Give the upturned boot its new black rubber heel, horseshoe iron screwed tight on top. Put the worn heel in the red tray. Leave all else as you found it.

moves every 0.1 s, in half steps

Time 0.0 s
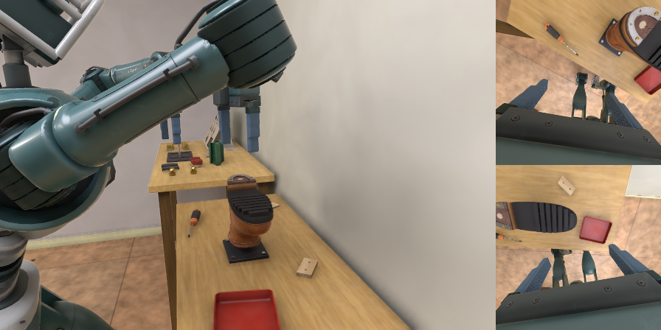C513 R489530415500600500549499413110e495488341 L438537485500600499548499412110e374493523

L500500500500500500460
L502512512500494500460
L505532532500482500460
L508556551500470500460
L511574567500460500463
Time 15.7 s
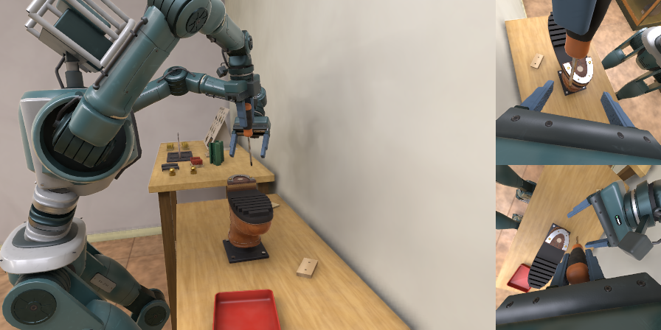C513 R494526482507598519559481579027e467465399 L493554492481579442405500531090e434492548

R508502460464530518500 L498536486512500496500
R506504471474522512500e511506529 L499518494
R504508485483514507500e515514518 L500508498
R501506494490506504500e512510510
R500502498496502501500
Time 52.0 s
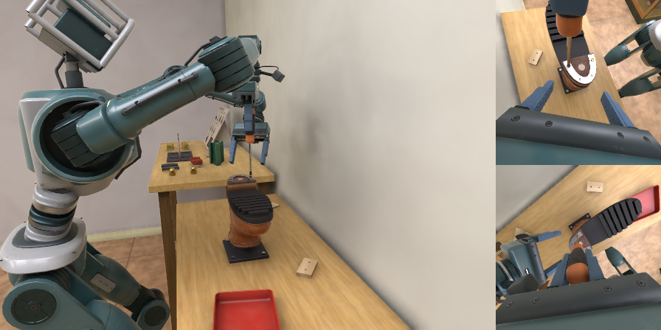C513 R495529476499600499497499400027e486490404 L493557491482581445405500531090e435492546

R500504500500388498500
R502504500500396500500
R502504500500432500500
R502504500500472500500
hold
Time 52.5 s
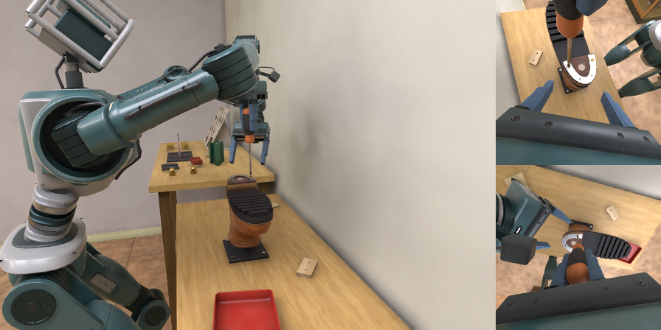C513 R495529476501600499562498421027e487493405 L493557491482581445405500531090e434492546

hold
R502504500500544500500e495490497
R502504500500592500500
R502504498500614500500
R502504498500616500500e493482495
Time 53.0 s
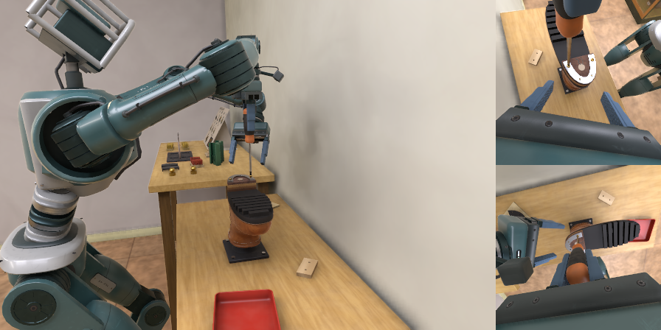C513 R495529476500600499515499401027e486491404 L493557491482581445405500531090e434492546

R502504498500616500500
R502504500498616500500
R502504500498616500500e490480498
R502504500498610500500
R500498498500570500500
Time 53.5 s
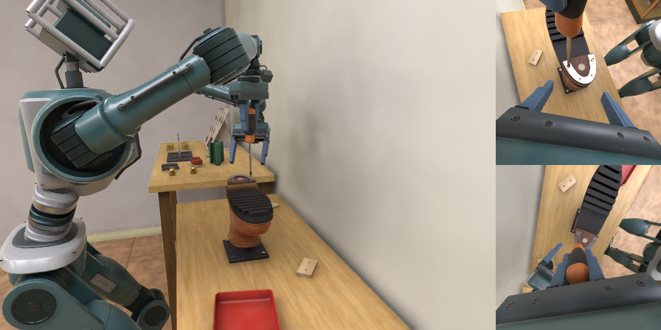C513 R495529476498600499423498436027e484486403 L493557491482581445405500531090e435492546

R500492498500534500500
R500492498500550500500
R500496500498588500500e488478500
R500498500498612500500
R500498500500616500500
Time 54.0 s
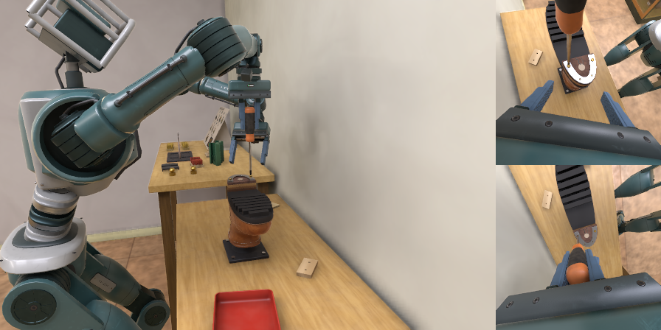C513 R495528476498600500401498485027e481482403 L493557491482581445405500531090e435492546

R500500500500616500500
R500500500500616500500e482472499
R500498500500616500500
R498498500500616500500
R498500500498616500500e479470505
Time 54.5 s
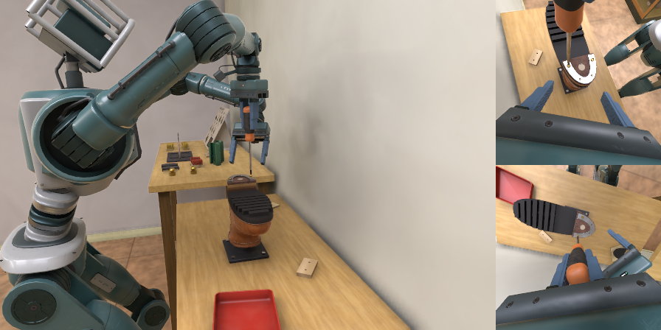C513 R495528476500600502445498584027e477476402 L493557491482581445405500531090e435492546

R500500502498616500500
R500498502500616500500 L500500500
R500500500500618500500e473470508
R500500500500616500500
R500500500500610500500
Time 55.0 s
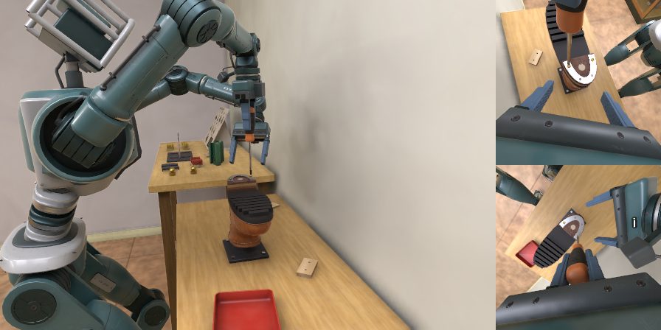C513 R495528476501600501546499589027e471468404 L493557491482581445405500531090e435492546

R500506500500582502500
R500510500500542502500e504506499
R500508500500480500500e521522491
R500506500500424500500e526528488
R500506500500396500500
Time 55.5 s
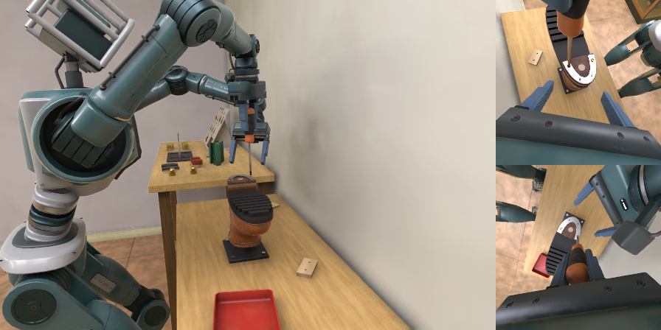C513 R495529476501600501557498582027e472469404 L493557491482581445405500531090e435492546

R500506498500390500500
R502504498500388500500
R502504498500388500500
R502504498500388500500
R502504498500390500500e518524497
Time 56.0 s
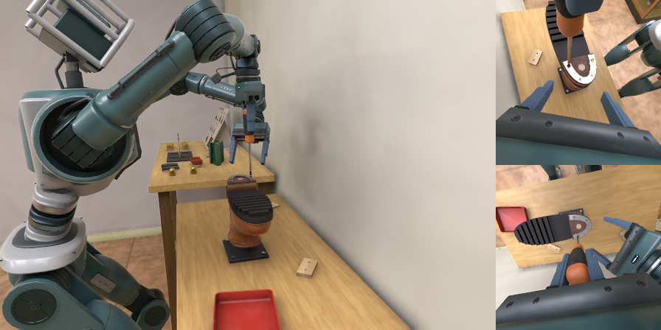C513 R495529476500600502464498593027e478477402 L493557491482581445405500531090e435492546

R502504498500390500500
R502504498500390500500e510516502
R502504498500388500500
R500504500498388500500
R500504500498388498500
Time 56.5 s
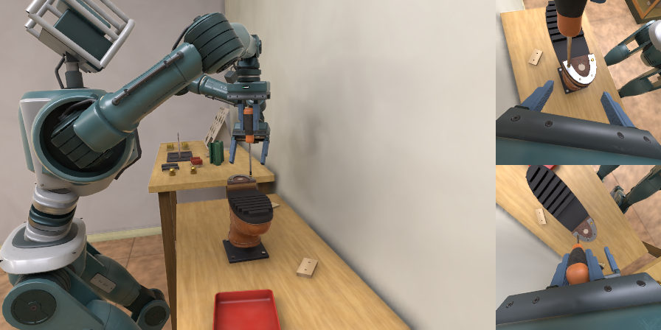C513 R495529476499600501402498522027e481482402 L493557491482581445405500531090e435492546

R502504498500390500500e512520502
R502504498500390500500
R502504498500388500500
R502504500500388500500
R502504500500388500500e509518505
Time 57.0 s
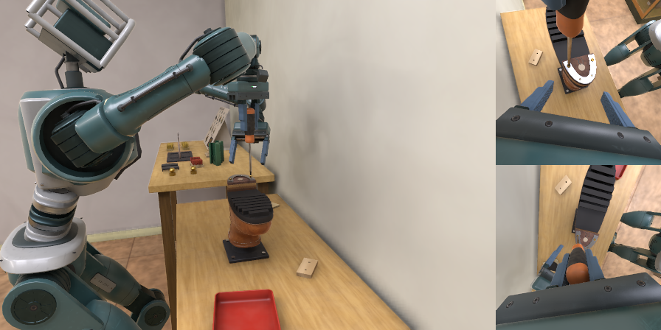C513 R495529476499600500428499431027e484487403 L493557491482581445405500531090e435492546

R502504500500388500500
R502504500500388500500
R502504500500390500500
R500504500500390500500
R500504500500388498500e507514503
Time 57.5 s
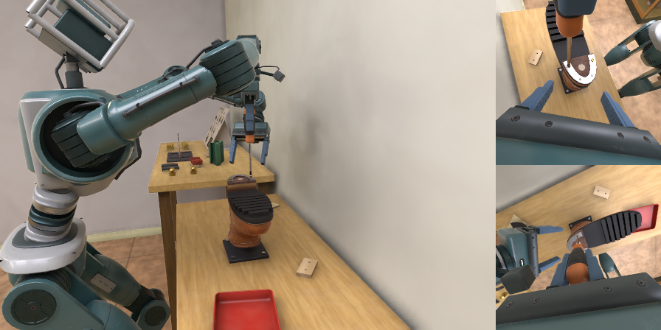C513 R495529476500600499517499402027e486492404 L493557491482581445405500531090e435492546

R500504500500396500500
R502504500500432500500
hold
R502504500500494500500
hold
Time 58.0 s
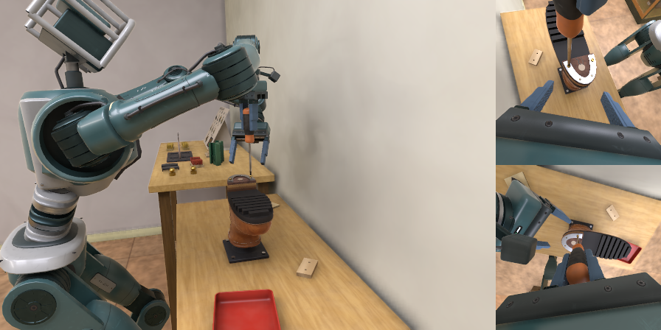C513 R495529476501600499562499422027e487494405 L493557491482581445405500531090e435492546

hold
R502504500500546500500
R502504500500592500500
R502504500500614500500e493484495
R502504498500616500500
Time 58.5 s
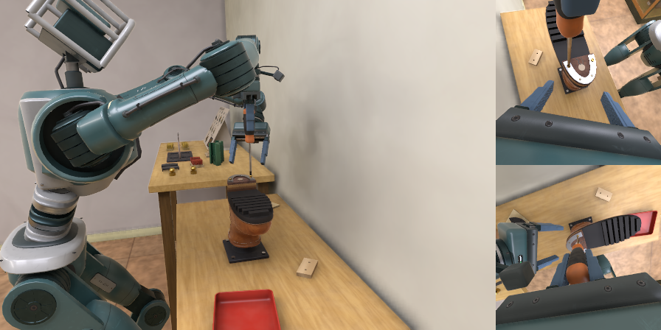C513 R495529476500600499505499400027e486492404 L493557491482581445405500531090e435492546

R502504498500616500500e491480493
R502504500498616500500
R502504500498616500500
R502504498498610500500e489480496
R502498498500572500500
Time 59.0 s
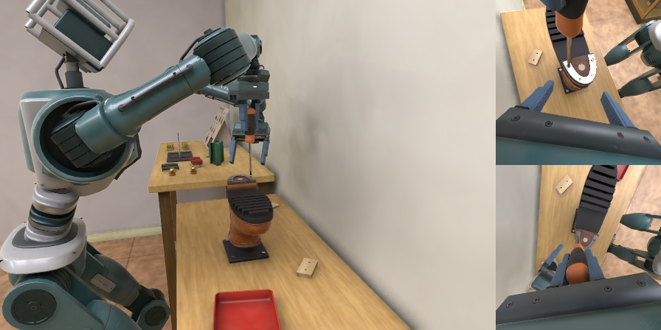C513 R495529476498600500419498442027e484487403 L493557491482581445405500531090e435492546

R502492498500536500500
R500492500500550500500
R500496500498588500500
R498498500498612500500e485474496
R500498500500616500500
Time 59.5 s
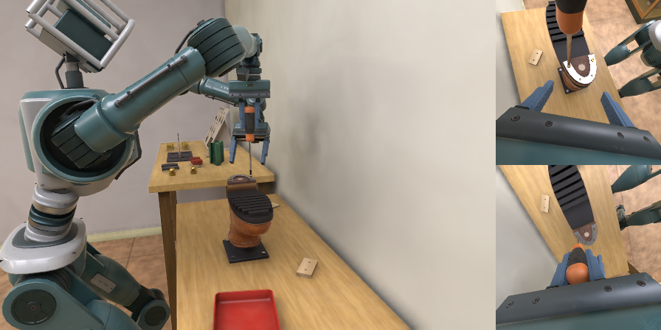C513 R495528476498600500400498506027e482483403 L493557491482581445405500531090e435492546

R500498500500616500500
R500500498500616500500
R500500500500616500500e480472499
R500498500500616500500
R500498500500616500500
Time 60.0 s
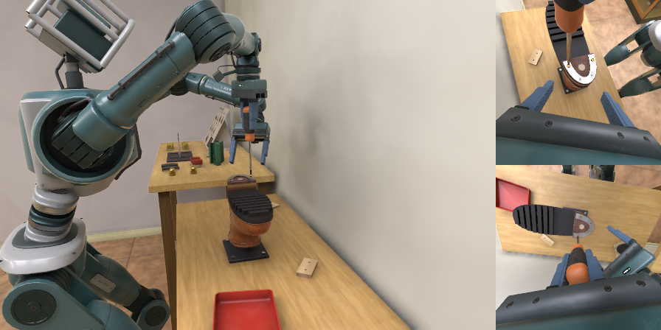C513 R495528476500600502455498589027e477476402 L493557491482581445405500531090e435492546

R500500500500616500500
R498500500498616502500e477468510
R498500502500616502500
R500500502500616500500
R500502500498612500500
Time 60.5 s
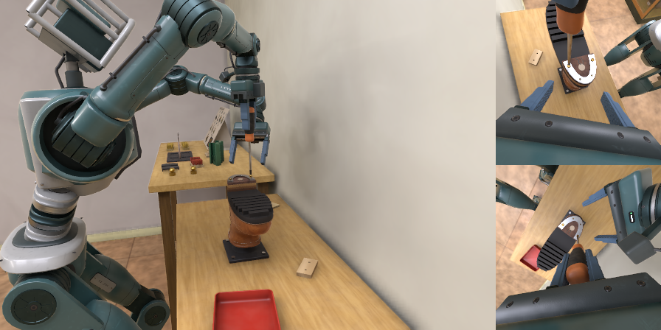C513 R495528476501600501554498584027e472469404 L493557491482581445405500531090e435492546

R500504500498584500500
R500508500500544500500
R500508500500478500500
R500504498500424500500e515518492
R502504498500396500500
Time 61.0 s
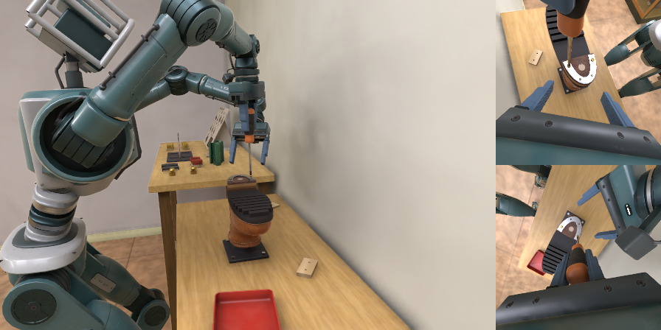C513 R495529476501600501549499587027e471468404 L493557491482581445405500531090e435492546

R502504498500390500500
R502504498500388500500
R502504498500388500500
R500504498500390500500e519524495
R500504500500390500500
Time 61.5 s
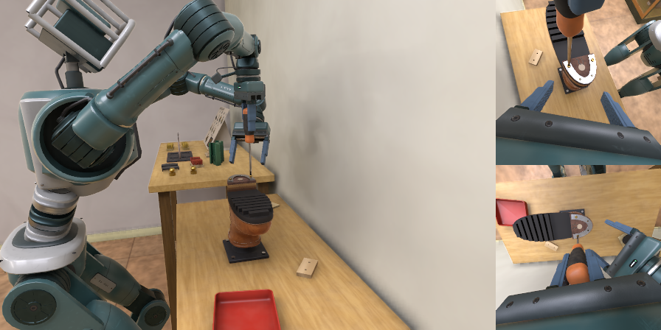C513 R495529476500600502456498590027e477475402 L493557491482581445405500531090e435492546

R500504500500388500500
R502504500500388500500
R502504498500388500500e516524499
R502504498500388500500
R502504500500388500500
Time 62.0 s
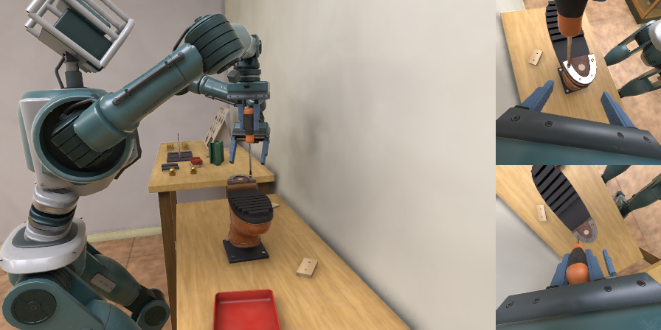C513 R495529476499600501401499512027e481481402 L493557491482581445405500531090e435492546

R502504500500390500500
R502504500500390500500e510520502
R502504500500388500500
R502504500500388500500
R500504500500390500500
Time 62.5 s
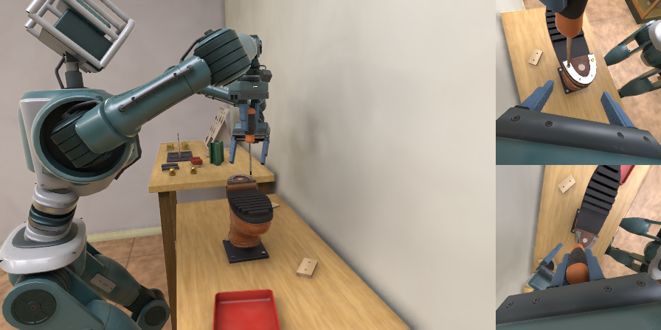C513 R495529476499600499435498424027e484487403 L493557491482581445405500531090e435492546

R500504500500390500500e508518501
R500504500500388500500
R500504500500388500500
R502504500500388500500
R502504500500388500500e506514501
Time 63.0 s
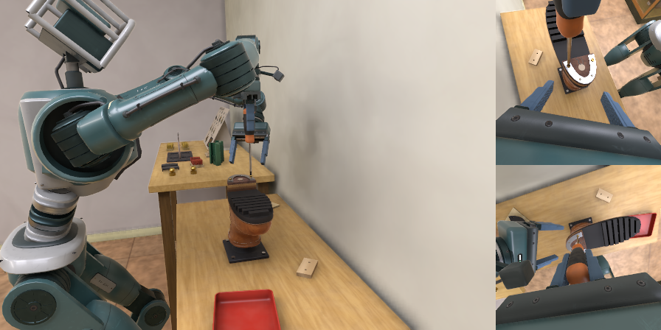C513 R495529476500600498527498404027e486492404 L493557491482581445405500531090e435492546

R500504500500396500500
R500504500500432500500
hold
R502504498
hold
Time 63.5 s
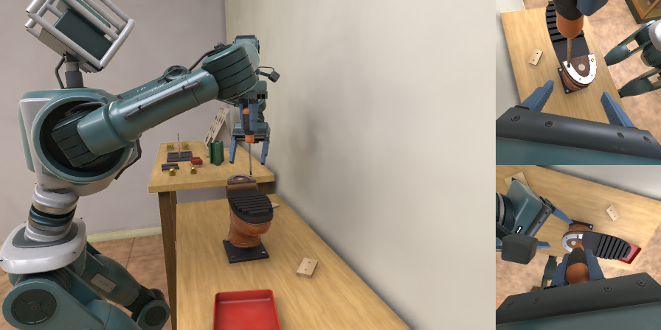C513 R495529477501600499562498421027e487493405 L493557491482581445405500531090e435492546

R502504498500498500500
R502502500500492500500
R502500500500486500500e496490499
R500494500500472500500e492480499
R500490500500462500500
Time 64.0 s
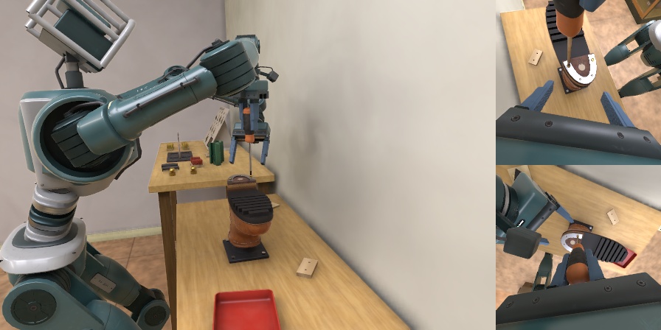C513 R495528476501600499573499431027e486492404 L493557491482581445405500531090e435492546

R500486500500464500500
R500486500500480500500
R498488500500516500500
R496490499500554500500
R493492497500588498500
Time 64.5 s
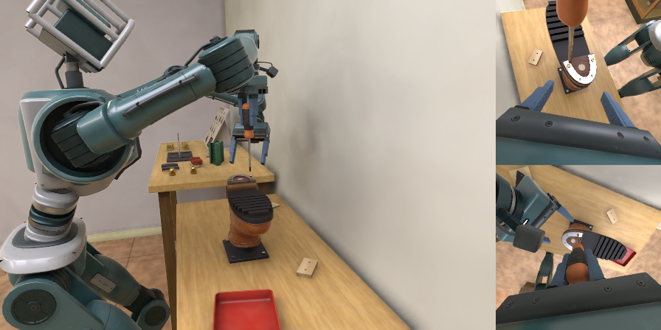C513 R495525476501600499563499422027e486490405 L493557491482581445405500531090e435492546

R491492497502608498500e487474492
R488494498502616500500e484470490
R488494498502620500500e484472490
R488496498502618500500e487474492
R486496498502620500500e485474492
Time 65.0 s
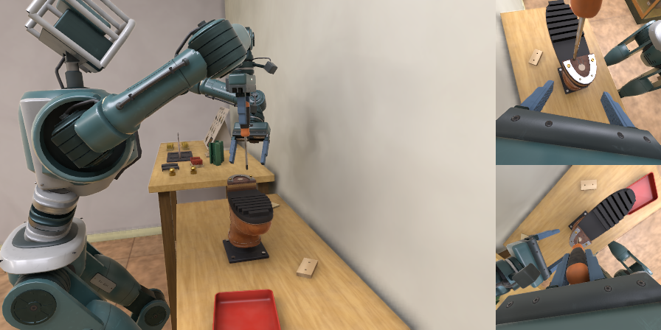C513 R492524476501600499464500407027e482483402 L493557491482581445405500531090e435492546

R485496496502620500500e483474493
R485498496502620500500e481472493
R487498496500618500500e481470493
R488498498502618500500e479470495
R486498498502618500500
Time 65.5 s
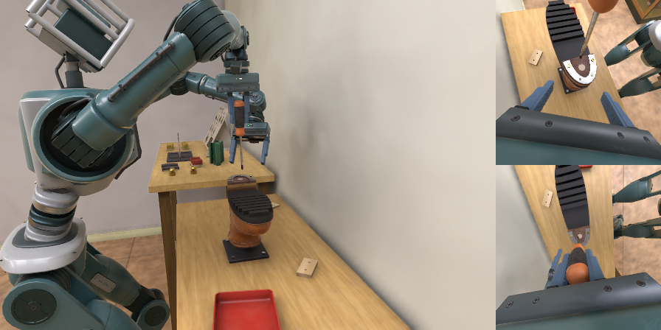C513 R488524475501600500401501487027e477476401 L493557491482581445405500531090e435492546

R485500496502620502500
R485500496502620502500
R488500498500620502500
R486500498500618500500
R486500498500620500500
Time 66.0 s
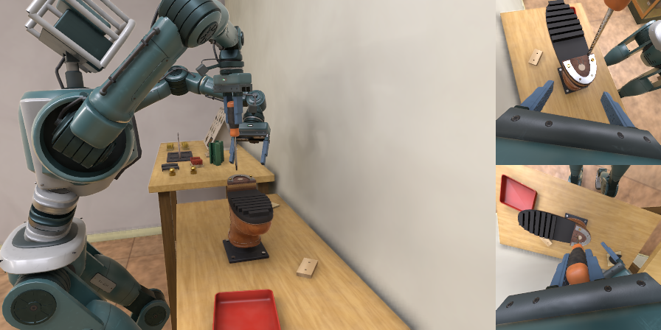C513 R484524474501600500441501581027e471469400 L493557491482581445405500531090e435492546

R488502498502618500500e466466501
R487502496502620502500e462464504
R487504496502620502500
R488506498500616502500e480482503
R492506499500602502500e496496501
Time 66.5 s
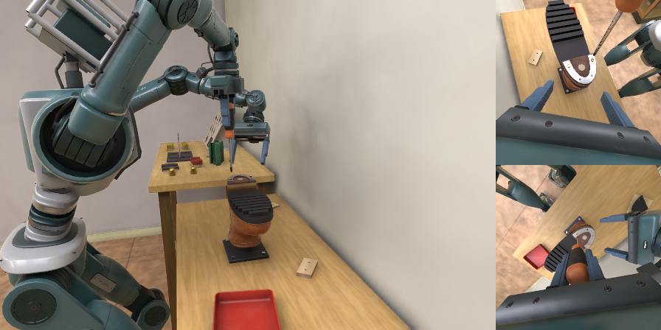C513 R481525473501600501533499594027e463461400 L493557491482581445405500531090e435492546

R494508499500584502500e508506497
R498506498500558502500e506506497
R500504500500534500500
R500500500500516500500
hold
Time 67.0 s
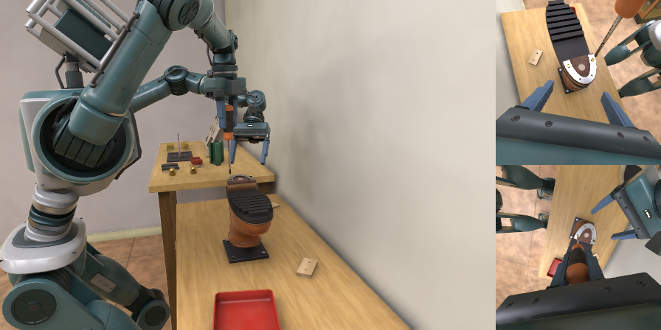C513 R481526473501600501573499569027e464462400 L493557491482581445405500531090e435492546

hold
hold
R500508500
R500516500
R500518500
R500514500
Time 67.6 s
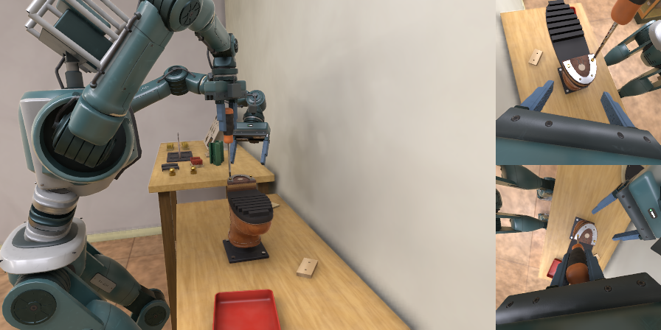C513 R481529473501600501573499569027e464462400 L493557491482581445405500531090e435492546

R500510500
R500508500500494500500
R500506500502454500500
R500506498502412500500
R500506498500388500500
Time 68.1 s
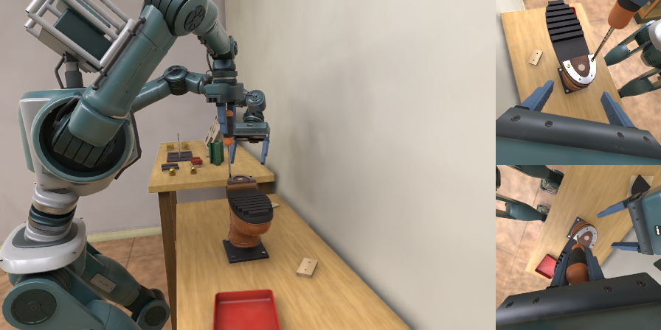C513 R480530473501600501557498582027e467465398 L493557491482581445405500531090e435492546

R500506500500384500500
R500506500500384500500
R502506500500384500500e528532496
R502504500500382500500
R500504500500384500500
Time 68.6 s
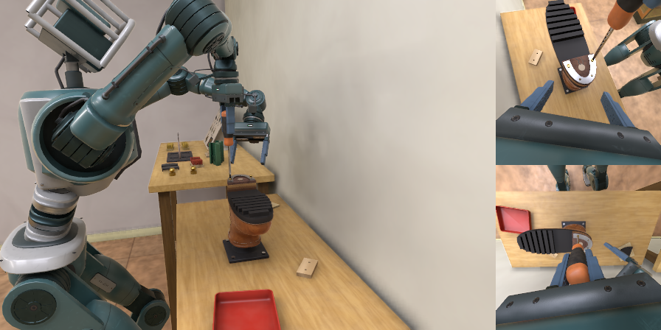C513 R481530473500600501449499586027e475474397 L493557491482581445405500531090e435492546

R500504498500384500500
R500504498500382500500e520530501
R502504500500382500500
R502504500500382500500
R502504500500384500500e519528507
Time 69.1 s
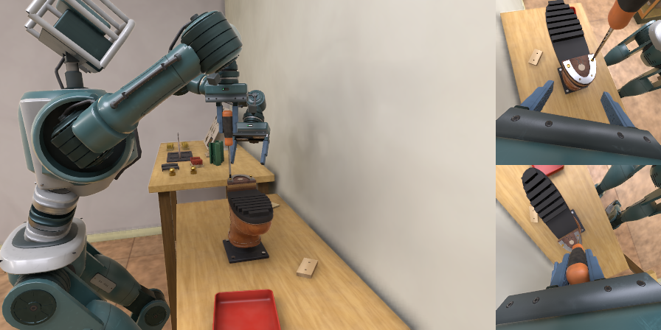C513 R481530473499600500400499499027e481482398 L493557491482581445405500531090e434492546

R500504500500384500500
R500504500500384500500
R500504500500382500500e513526508
R500504500500382500500
R500504500500384500500
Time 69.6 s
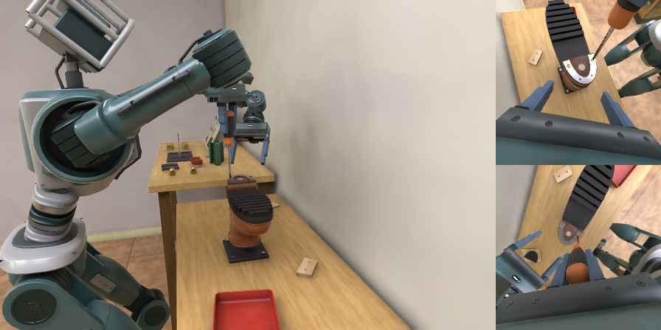C513 R481530473499600499442499419027e485489399 L493557491482581445405500531090e435492546

R500504500500382500500e511522506
R500504500500384500500
R500504500500384500500e509518505
R500504500500382500500e502504502
R500504500500382500500
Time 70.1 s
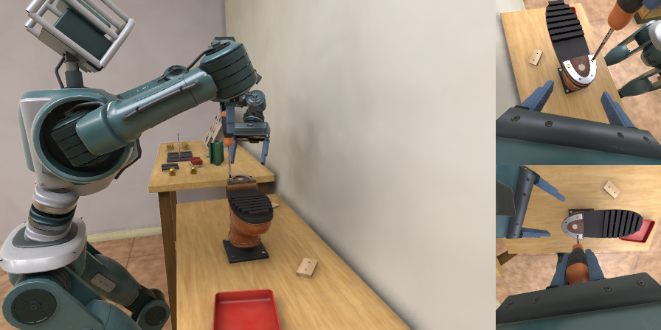C513 R481530473500600499550499414027e487493401 L493557491482581445405500531090e435491546

R500504500500390500500e504512501
R500504500500430500500
R500504500500472500500
hold
hold
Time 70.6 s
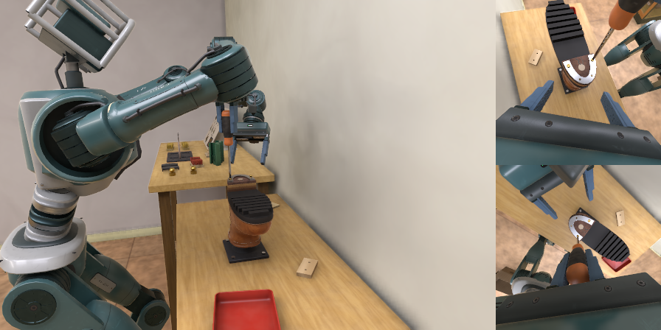C513 R481530473501600499587499450027e487494401 L493557491482581445405500531090e435492546

R500498500
R500492500500508500500
R500492500500546500500
R500496500500588500500
R500498500500612500500
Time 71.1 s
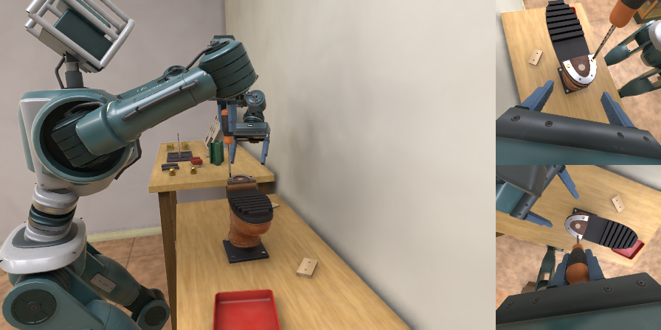C513 R481529473501600499559499419027e486492401 L493557491482581445405500531090e435492546

R502498500500616500500e487472494
R502500500500616500500
R502500500500616500500
R500498500500616502500e487474494
R500498500500616502500
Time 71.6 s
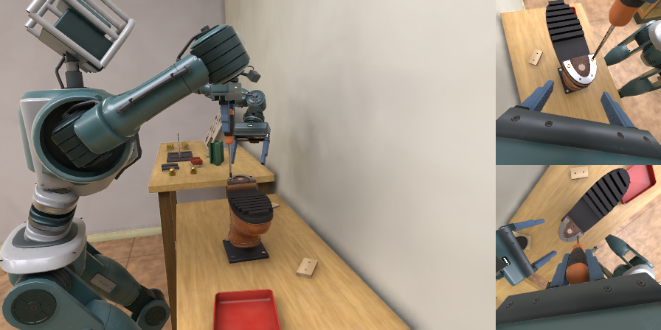C513 R481529473499600499460499408027e483486399 L493557491482581445405500531090e435492546

R500498500500616500500
R500500498500616500500e483474495
R500500498500616500500
R500500498500616500500
R500500500500616500500e479470497
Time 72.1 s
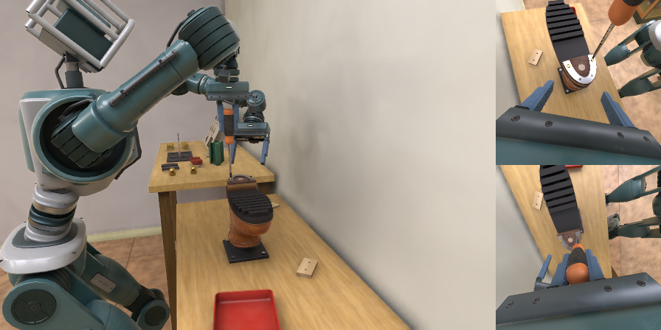C513 R481529473499600500401499489027e479480397 L493557491482581445405500531090e435492546

R500500500500616502500
R498498500500614502500
R498498500498616500500e474468502
R498498500498616500500
R500498500500616500500e470464503
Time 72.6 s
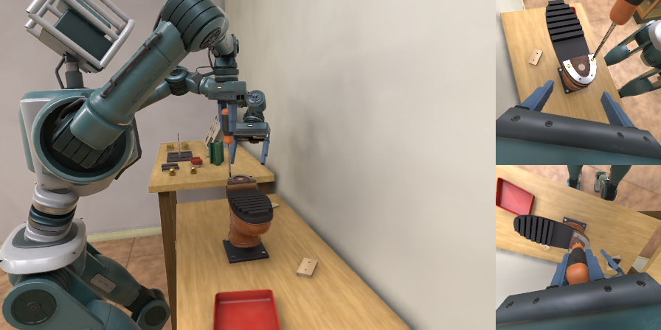C513 R481529473499600501441499581027e473471397 L493557491482581445405500531090e435492546

R500500500500616500500
R500500500500616500500
R498500500500616500500e465466512
R500502500500612502500e471474511
R500506500500592502500e487490508
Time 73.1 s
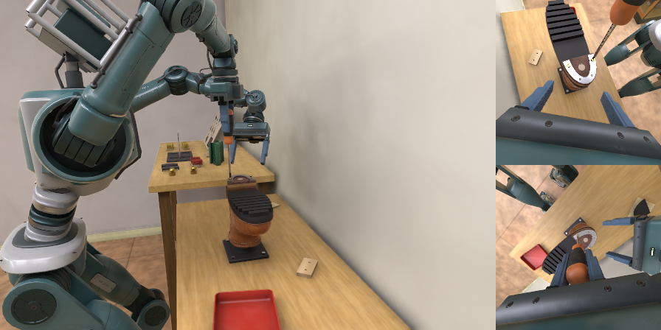C513 R481529473501600501537498593027e465463399 L493557491482581445405500531090e435492546

R500510502500560500500
R500508500500492500500
R500502500500430500500
R502502498500396500500
R502502498500388500500
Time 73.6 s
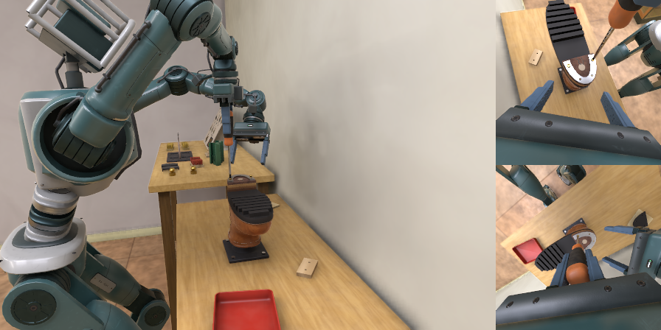C513 R481530473500600502502498600027e468466398 L493557491482581445405500531090e435492546

R500504498500386500500
R500504498500386500500e528532496
R502504498500386500500
R502504500500386500500
R502504500500388500500
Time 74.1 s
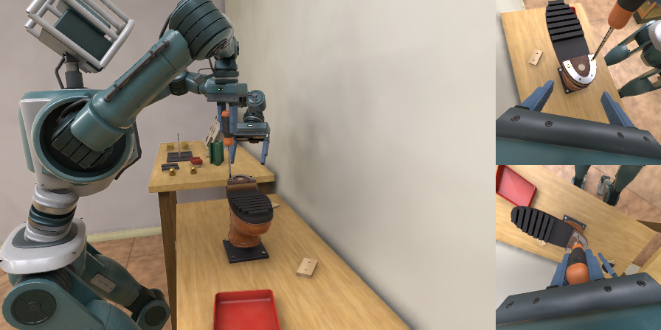C513 R481530473499600502423498564027e476475397 L493557491482581445405500531090e434492546

R502504500500386500500e521528503
R502504498500386498500
R502504498500388498500e513516504
R502504500500388498500
R502504500498386498500
